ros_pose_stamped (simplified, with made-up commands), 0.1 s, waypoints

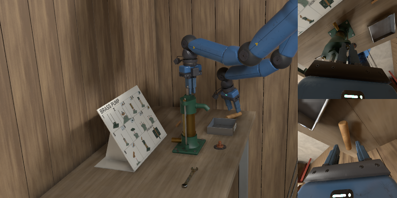R 462 -417 847, -20 -28 -94, 82 -57 0, 52. L 601 -46 1044, 0 0 -100, -65 -76 0, 12. Base. Camera 141 1584 1497, 37 -89 -27, -93 -37 -6
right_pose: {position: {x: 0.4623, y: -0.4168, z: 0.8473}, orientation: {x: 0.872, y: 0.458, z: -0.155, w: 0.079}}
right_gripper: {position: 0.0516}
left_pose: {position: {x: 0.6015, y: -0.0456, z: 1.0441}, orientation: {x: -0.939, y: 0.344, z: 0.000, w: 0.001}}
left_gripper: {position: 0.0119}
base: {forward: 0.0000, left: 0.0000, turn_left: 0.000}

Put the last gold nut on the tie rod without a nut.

right_pose: {position: {x: 0.4630, y: -0.4170, z: 0.8476}, orientation: {x: 0.872, y: 0.458, z: -0.155, w: 0.079}}
left_pose: {position: {x: 0.6024, y: -0.0457, z: 1.0398}, orientation: {x: -0.936, y: 0.351, z: -0.002, w: 0.001}}
left_gripper: {position: 0.0000}
base: {forward: -0.0005, left: -0.0001, turn_left: 0.000}
